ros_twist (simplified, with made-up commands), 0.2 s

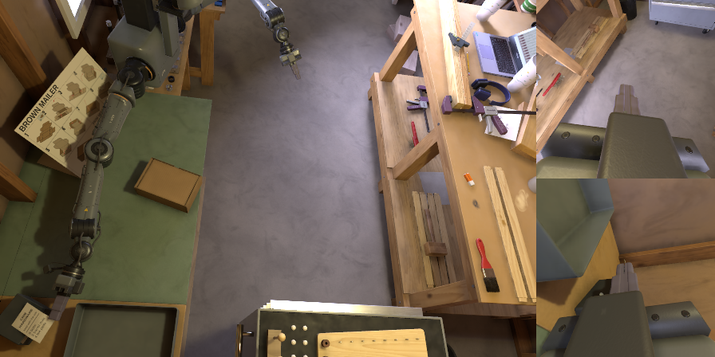R 208 -1134 959, 10 -99 -8, 1 -8 100, 0. L 679 176 930, 66 -45 -60, -73 -57 -37, 0. Base. Camera 701 -1070 2238, 0 45 -89, 95 29 15

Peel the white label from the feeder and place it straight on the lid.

right_twist: {linear: {x: 0.046, y: 0.019, z: 0.064}, angular: {x: -0.07, y: 0.01, z: 0.00}}
right_gripper: {position: 0.000}
left_twist: {linear: {x: 0.000, y: 0.000, z: 0.000}, angular: {x: 0.00, y: 0.00, z: 0.00}}
left_gripper: {position: 0.000}
cmd_vel: {linear: {x: 0.000, y: 0.000}, angular: {z: 0.00}}
